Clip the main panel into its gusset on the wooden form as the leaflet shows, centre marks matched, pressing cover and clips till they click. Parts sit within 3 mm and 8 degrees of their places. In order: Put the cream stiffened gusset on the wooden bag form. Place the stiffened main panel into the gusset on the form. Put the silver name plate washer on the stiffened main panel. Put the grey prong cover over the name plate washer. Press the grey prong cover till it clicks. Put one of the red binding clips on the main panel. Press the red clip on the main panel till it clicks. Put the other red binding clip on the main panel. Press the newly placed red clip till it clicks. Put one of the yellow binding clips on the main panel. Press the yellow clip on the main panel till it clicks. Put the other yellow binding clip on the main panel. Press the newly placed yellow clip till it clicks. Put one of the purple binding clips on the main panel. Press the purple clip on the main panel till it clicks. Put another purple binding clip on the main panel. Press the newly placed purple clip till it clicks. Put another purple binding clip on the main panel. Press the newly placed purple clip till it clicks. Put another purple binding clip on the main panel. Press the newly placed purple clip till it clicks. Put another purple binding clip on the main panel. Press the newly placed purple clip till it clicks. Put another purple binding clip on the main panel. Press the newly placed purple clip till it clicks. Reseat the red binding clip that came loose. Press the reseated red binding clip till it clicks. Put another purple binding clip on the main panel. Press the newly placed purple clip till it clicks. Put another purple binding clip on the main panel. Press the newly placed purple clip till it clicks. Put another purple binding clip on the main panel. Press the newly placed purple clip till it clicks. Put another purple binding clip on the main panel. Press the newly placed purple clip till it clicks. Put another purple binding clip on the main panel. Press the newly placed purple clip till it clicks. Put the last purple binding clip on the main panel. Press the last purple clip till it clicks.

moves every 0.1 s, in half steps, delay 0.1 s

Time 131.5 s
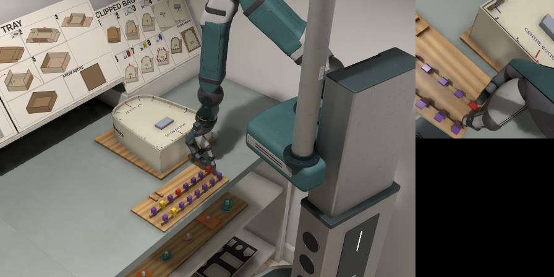C537 R500782595535587465432549554017t521508624i520540613m506540564e518636596

R500510500
R498520502500498500500
R498526502
R500524500
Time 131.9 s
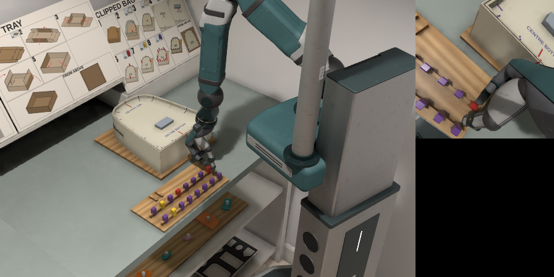C537 R499784595535587465432549554017t521508624i520540613m506540564e516638596

R500516500
R500506500
hold
hold
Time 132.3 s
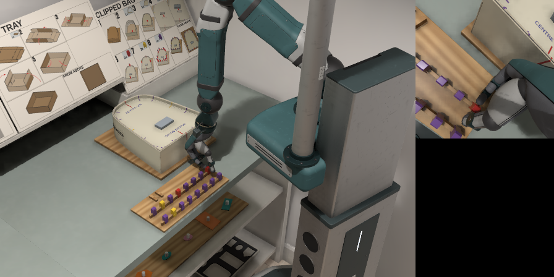C537 R499788595535587465432549554017t521508624i520540613m506540564e514641597

Rt499508500
hold
Rt499508500
Rt500506500
Rt500506500
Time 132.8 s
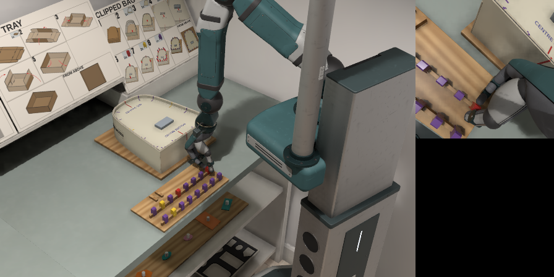C537 R499788595535587465432549554009t520515624i520540613m506540564e514641597

hold
Rt501504501i500501501
hold
Rt502504500i500501501
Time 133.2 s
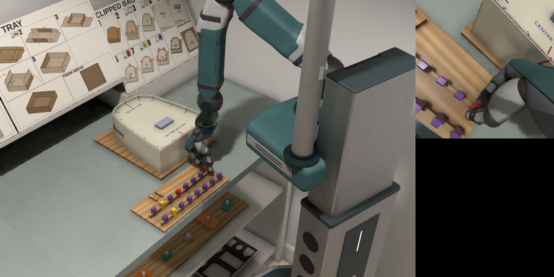C537 R499788595535587465432549554007t520518625i520540613m506540564e514641597

Rt502504500i500501501
Ri500502501
hold
R500498500
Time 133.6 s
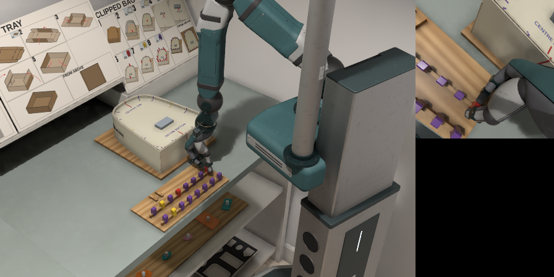C537 R499788595535587465432549554007t521519626i520542614m506540564e514641597

R500488500
R500476502t498499499
R495460507t497498499i500501500
R490446515t498497499i500501501
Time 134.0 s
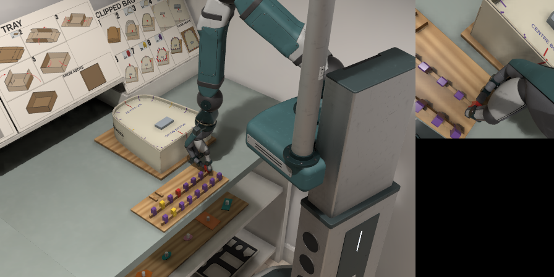C537 R499786595535587465432549554006t522520626i520543615m506540564e516639597

R478428529500500498500t500498500i500502501
R466416545t500501500i500501501
R453414559502500500500t501503500
R447422570
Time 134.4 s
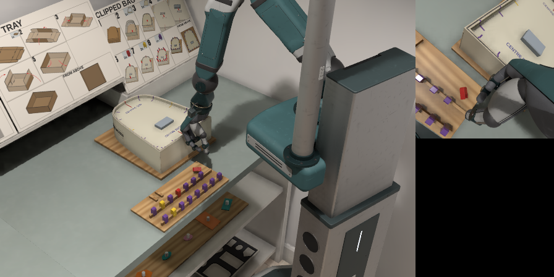C537 R495771601535587465432549554010t520518625i520545616m506540564e526629596

R443452574502500498500
R447484570
R464512549t500501500
R483522524
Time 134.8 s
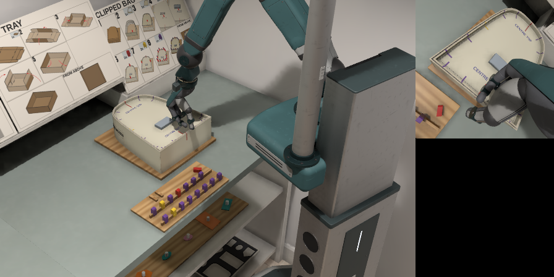C537 R484761615536587466432549555007t520520625i520545616m506540564e530627599

R497516506
hold
R500502500
hold
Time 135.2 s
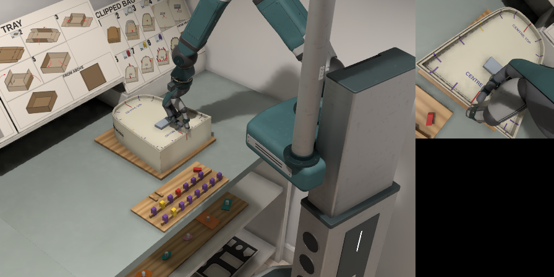C537 R482764618536587466432549555007t520521625i520545616m506540564e527630601

R500500500
R502500500500496500500
R502500500502492500500
R502502500502492502500
R502504500502494502500
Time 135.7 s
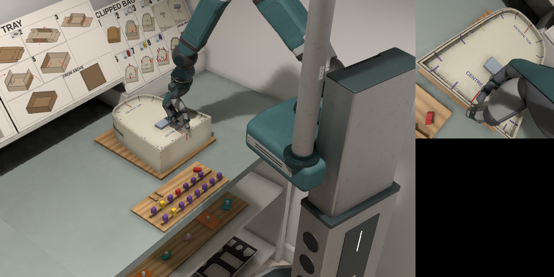C537 R482764618537587467431549554007t520521625i520545616m506540564e527630601

R504508499
R504508497
hold
R500502500
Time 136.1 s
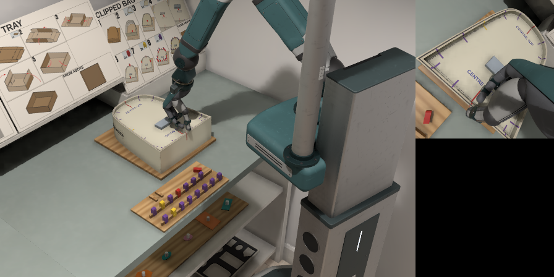C537 R482765618537588469429548552007t520521625i520545616m506540564e527630601

hold
hold
R500492500
R500482500
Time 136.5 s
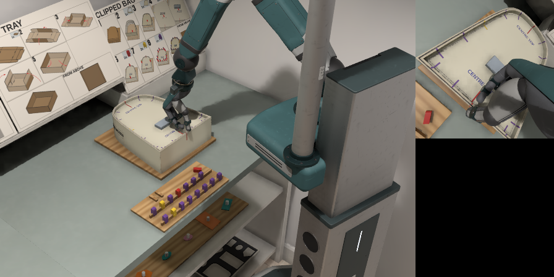C537 R482765618537588469429548552007t520521625i520545616m506540564e526630602

R500468500
R500462500
R500466500
R500476500
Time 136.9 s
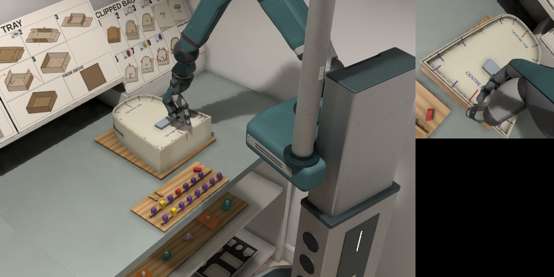C537 R482759618537588469429548552007t520521625i520545616m506540564e530627600

R500488500
hold
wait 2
Rt500499500i500503502
Rt499492501i499516508m500501502
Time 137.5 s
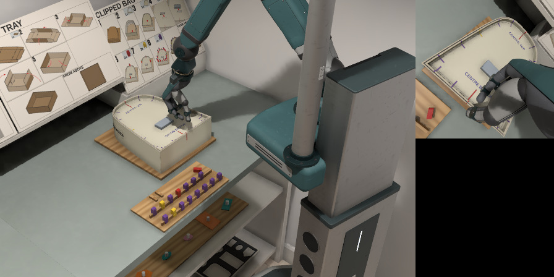C537 R482757618537588469429548552007t520521625i520545616m506540564e532625599

Rt497481501i497537511m500501505
Rt496473499i496549506m501502507
Rt496476498i497542499m501501506
Rt497484497i498524496m500502505
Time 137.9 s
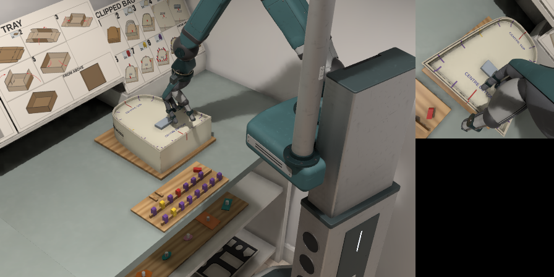C537 R482757618537588469429548552052t517499625i516590628m506542570e532625599

Rt499493498m500502504
hold
hold
R501486496502494502500t500516501i500489501
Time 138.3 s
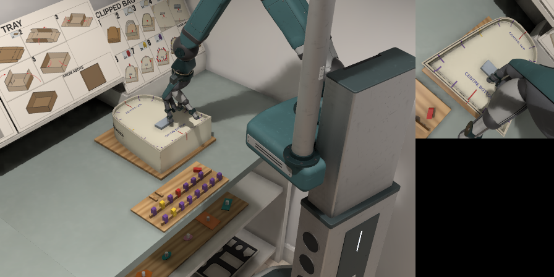C537 R482757618537588469429548552071t515488623i515605624m506544574e532625599

R505476489504488503500
R511478476505482507500t500514501i500487501
R517488463507480507500t500512500i500487500
R521494457505480507500t500513500i500487500
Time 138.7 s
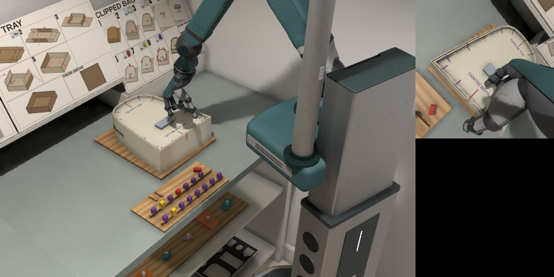C537 R484753615536590476423544546048t515505625i515591625m506544575e535622596

R522498455505482507500t500513500i500489500
R520500455505482509500t500511500i500488500
R520500453505480509500t500501500i500496500m500500499
R520504453505480509500t500513498i501485498m500500497
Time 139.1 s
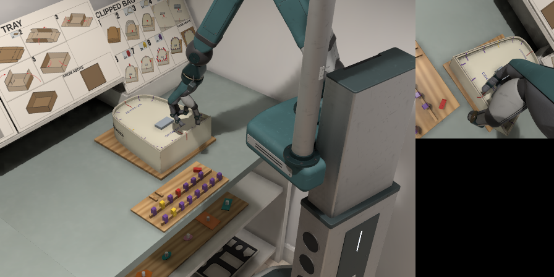C537 R488753606533593485415537537025t515519625i515575626m506544575e539619591

R520510455507478509500t500502500i500496500m499500500
R519520459507476509500t499500500i500499500m500500501
R515528464508476511500t501511498i501489498m500500499
R512536470509476511500t500499500i499501500m500500501
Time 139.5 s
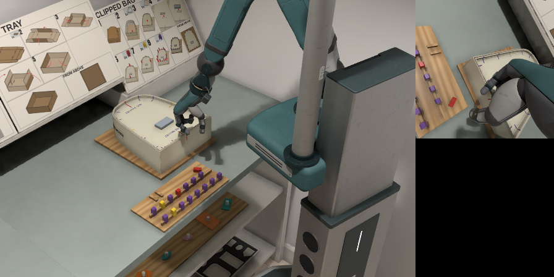C537 R492756598529596495407529524019t515523624i516570625m506544574e541617587

R509542479509478509500t500498500m500500501
R506546485509480509500i499507501
R503548492509482509500
R501546494509482509500
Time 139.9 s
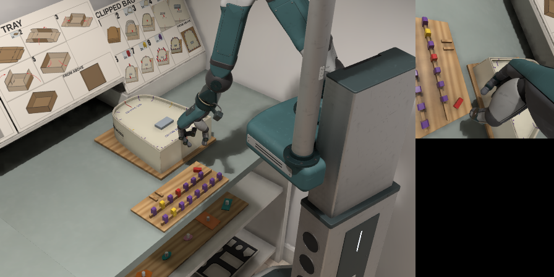C537 R493763595523597504403522512018t515523624i515570625m506544574e534621587

R501546496509484507500
R503546496509484507500
R502546498509486507500
R502540498
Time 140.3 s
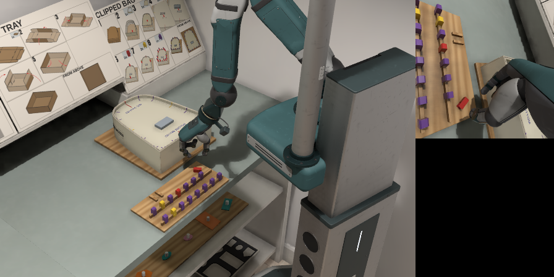C537 R493774595516598514401516500019t515523624i515570625m506544574e523629589

R500534500502496502500
R500520500
hold
hold
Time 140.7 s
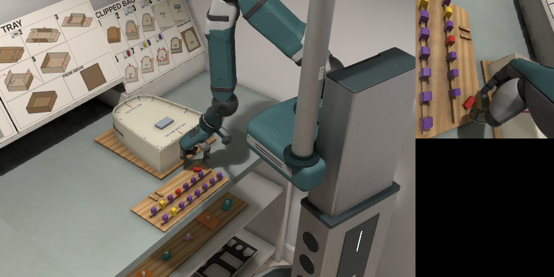C537 R493780595514598516401515497019t515523624i515570625m506544574e516636590

hold
R502508500501502506500
R502518498502504512500
R504526497502504514500
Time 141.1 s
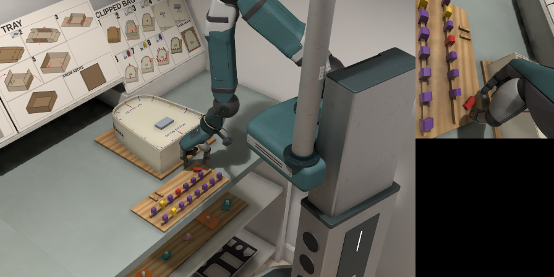C537 R493781595512598516401512498019t515523624i515570625m506544574e516637590

R504528499502502512500
R504524499501502510500
R502520500
R502514500
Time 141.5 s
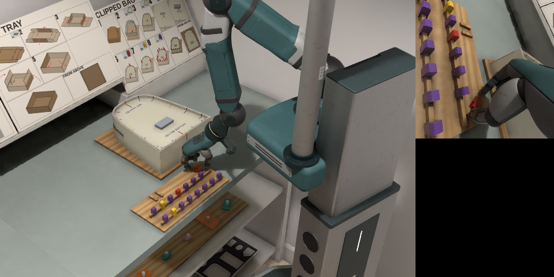C537 R493786594504598517400504500019t515523624i515570625m506544574e509645592

R500510500
hold
hold
Rt500505500i500497500
hold
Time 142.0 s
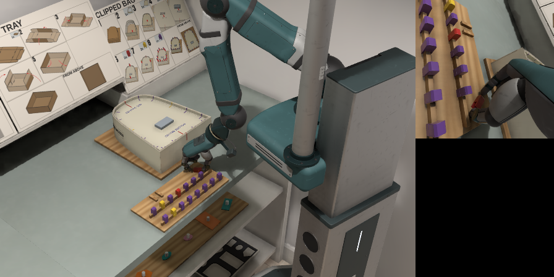C537 R493788594503598517400503500019t515523624i515570625m506544574e508647592

Ri500497500
Rt500503500i500496500
Rt500503500
hold
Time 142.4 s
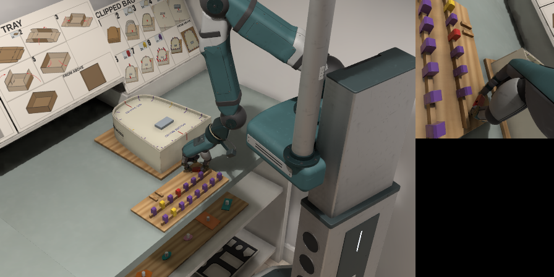C537 R493788594503598517400503500013t515528624i515568625m506544574e508647592

Rt500503500i501495500
Rt500503500
Rt500499500i501499500
Rt500503499i501495499m500500499
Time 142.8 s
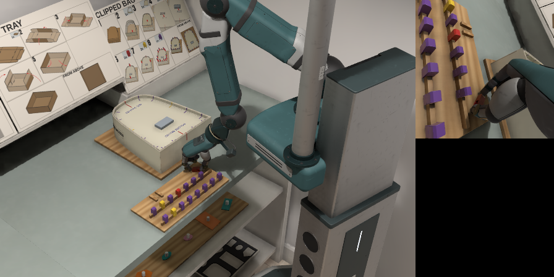C537 R493787594503598517400503500011t515530624i515568626m506544574e508647592

Rt500506498i501492498m500500497
hold
Ri501491498m500500497
R504506501t501505499m500500497
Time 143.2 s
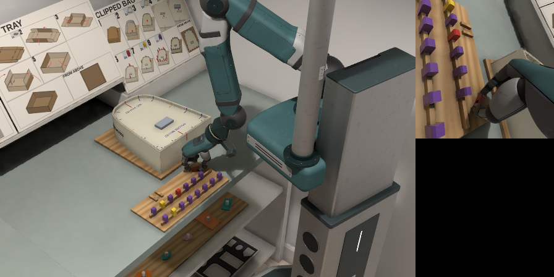C537 R493788594503598517400503500009t515531623i515567625m506544572e508647592

Rm500500497
Rm500500497
Rm500500497
hold
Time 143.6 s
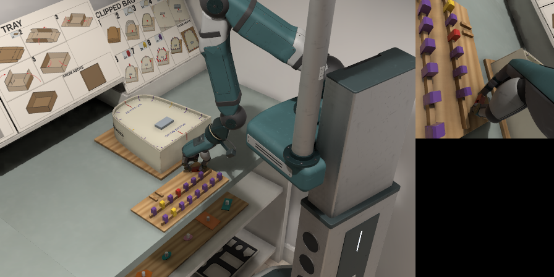C537 R493788594503598517400503500009t516532623i515567625m506544568e508647592

R504502501t500504499m500500497
R504496501
R502488502499500496500m500500497
R500480502499500494500t500504499i501494498m500501498
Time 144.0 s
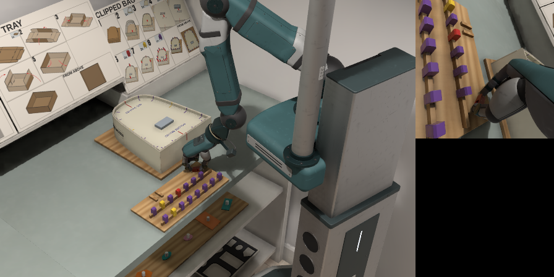C537 R493788594503598517400503500008t516532623i515567625m507544565e508646592

R500476500499500492500t500502500i501497500m500501500
R500478500499500492500m500500502
R500486500m500500503
R500494500500500498500i500497499m500499503
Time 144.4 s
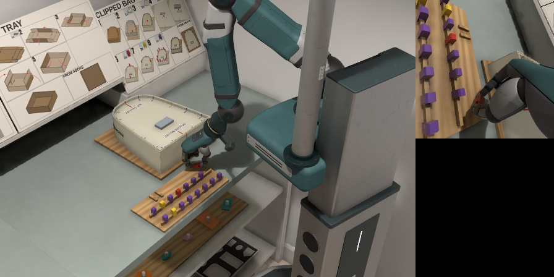C537 R493784594507598516400507500009t515531624i515566625m507545564e512640591

hold
hold
R505500509499502496500
R515498520499506492500
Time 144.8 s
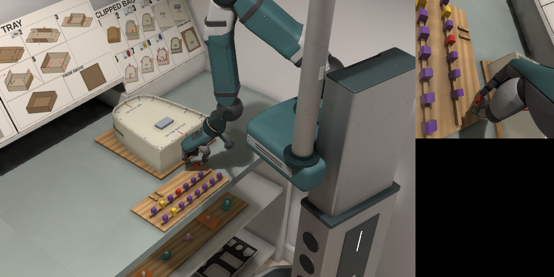C537 R493782594509598516400509500010t515530624i515566625m507543567e513639591

R529494537496512484500
R543492553495518476500
R554490570492522473500
R559490579492526471500
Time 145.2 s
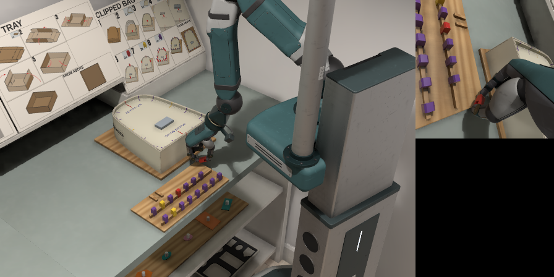C537 R499781601520597513402519507010t515530624i515566625m507543567e518636596

R562492587495526478500t501504499i501495499
R565494592501524490500t501505499m500501499
R567498598505522495500t501506498i501494498m500501498
R566500600506522497500t501507498i501493498
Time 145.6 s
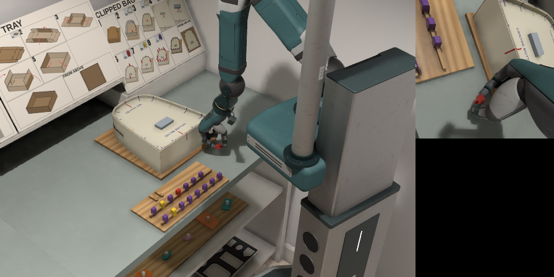C537 R512780616535593504409533523009t515530624i515566625m507544567e527633608

R562502603508524499500m500501498
R558504605510522501500m500500498
R547508601523506507500m500500498
R533514595540490513500
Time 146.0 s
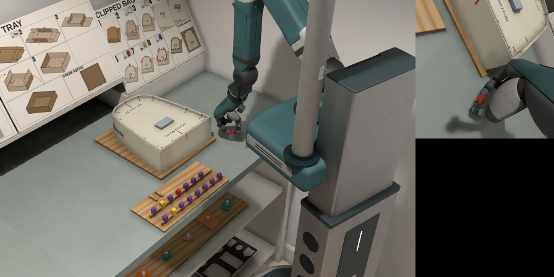C537 R524780636536593502414533539009t516531624i516566625m507545564e537633620

R518520590556480515500
R507524586562478514500
R502522574560480510500
R500520561549484506500
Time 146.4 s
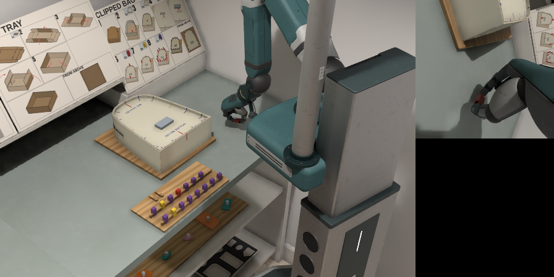C537 R527784655526589536408511538009t516531624i516566625m507545563e539644633

R499514540537490503500
R499508524523494503500
R500504512512498500500
Rt501504499i500496499
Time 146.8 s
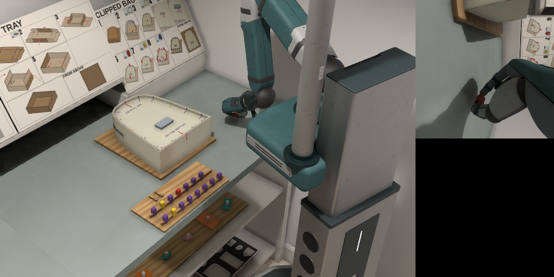C537 R527786666520577560405499532009t516531624i516566625m507545563e537656641

R500500502502500500500t501502500i500498500m500500502
R500500500m500499503
Rm500499504
R500508498
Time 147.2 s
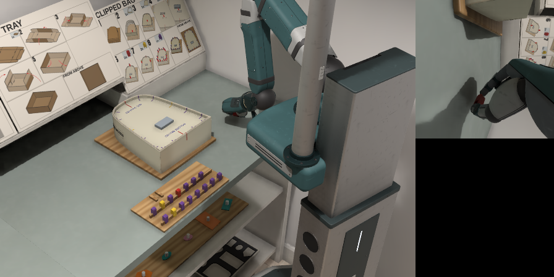C537 R527786666519576562405499531010t516530624i515567625m507544565e537657641

R498516498500500502500
R498516500
R500512500
hold
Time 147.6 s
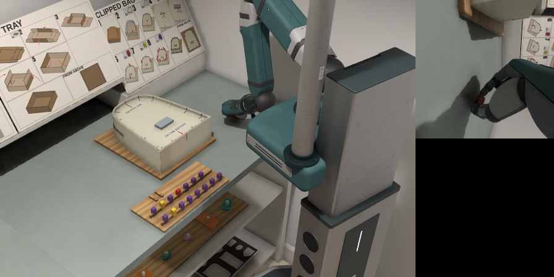C537 R527788666519576562405498531010t516530624i515567625m507544567e536660642

R500502500
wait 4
Rt500501500i500498500
Rt500501500i500499500
Rt500498500i500502500
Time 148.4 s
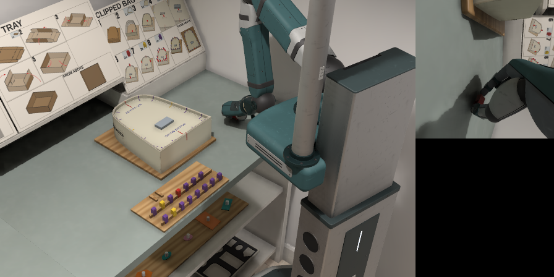C537 R527790666519576562405498531010t516530624i515567626m507544567e536661643

Rt500496500i500504500
Rt500490500i500508500m500500502
Rt499492500i500505500m500499503
Rm500500505
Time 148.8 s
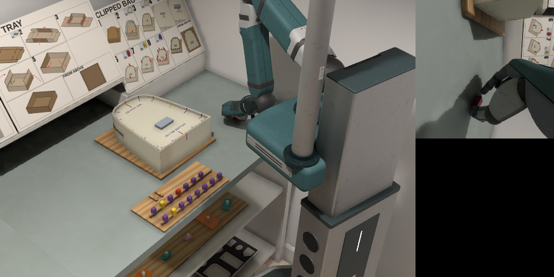C537 R527790666519576562405498531017t516526625i515571626m507544568e536661643

Rm500500505
hold
hold
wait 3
R500490498
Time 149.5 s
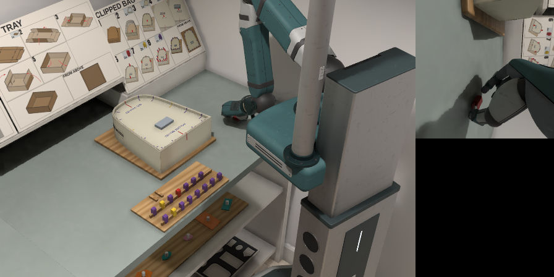C537 R527790666519576562405498531023t516521624i515574626m507543574e536661643

R499478494498500498500
R499466492496500499500
R497460490494498497500
R497462494490492487500
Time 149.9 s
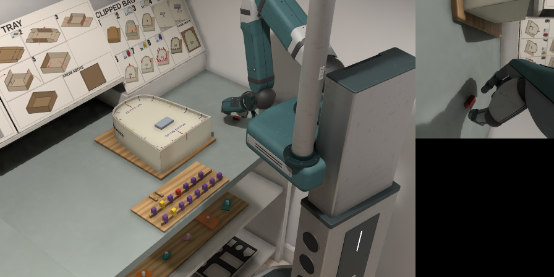C537 R527785665519577561405499531023t516521624i515574626m507543574e537656641

R498464498489486477500
R498466502484482468500
R499466504481478464500
R499472504484482472500
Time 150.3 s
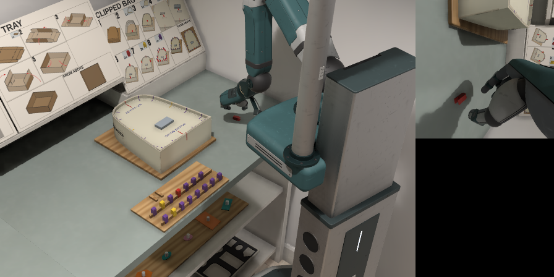C537 R526778664525578557404515522023t515521624i515574626m507543574e540642633

R498482502490488483500
R498492502495494491500
R500498502497498496500
hold
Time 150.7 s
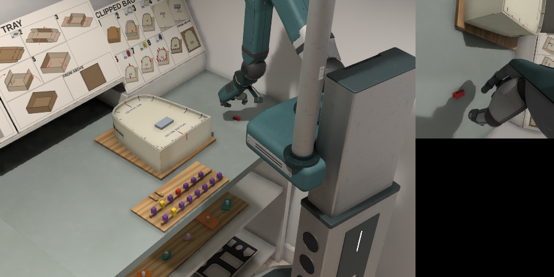C537 R526774665531579553405531510023t515521624i515574626m507543574e544634627

R500500500
Rt500505500i500494500
R498500500495496495500
R496502503488492487500t500505500i500494500
R493502507479484475500t500504500i500495500
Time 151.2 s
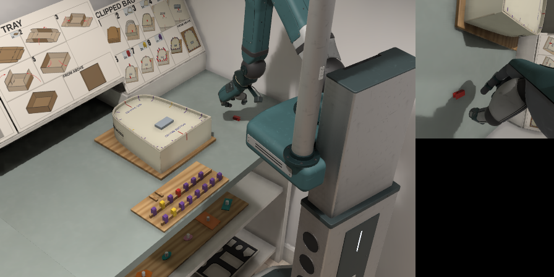C537 R526774665532579553406531510019t516523624i515571626m507543574e544634627

R489504508467474464500t500504499i500495499
R485506510456466455500t501514496i502485495m500500498
R485506510447460452500t500504499i501495499m499500500
R483506512443456453500t500508498i501491498m500500498
